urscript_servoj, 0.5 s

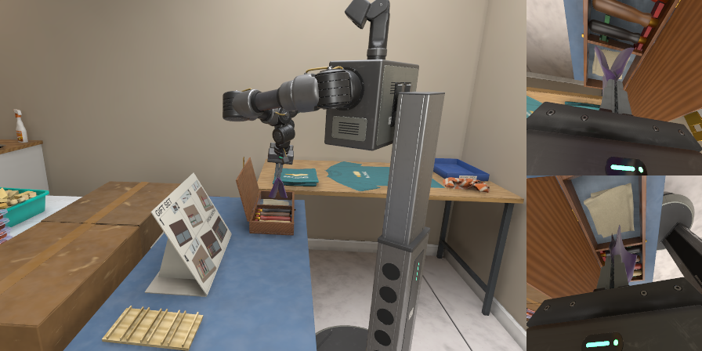R joints 88 19 -110 92 -57 3 38, 520 -88 212, -4 23 -97, -82 -56 -10, 3. L joints 80 7 -103 107 -67 -32 132, 464 -12 213, 29 -23 -93, 79 61 10, 2. Torso joints 914. Base. Camera -435 1177 622, 62 -74 -27, -77 -64 1
servoj([1.5276, 0.3247, -1.9145, 1.5994, -1.0008, 0.0582, 0.6596]) # right
rq_move(248) # right
servoj([1.4040, 0.1286, -1.7955, 1.8758, -1.1706, -0.5617, 2.2999]) # left
rq_move(250) # left
set_torso([0.914])
set_base([0.000, 0.000, 0.0000])

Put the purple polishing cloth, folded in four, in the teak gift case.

servoj([1.5216, 0.3567, -1.9373, 1.3647, -0.9155, 0.1480, 0.4587]) # right
rq_move(243) # right
servoj([1.4184, 0.0263, -1.8096, 1.5630, -1.0788, -0.5226, 2.1038]) # left
rq_move(255) # left
set_base([0.000, 0.000, 0.0001])
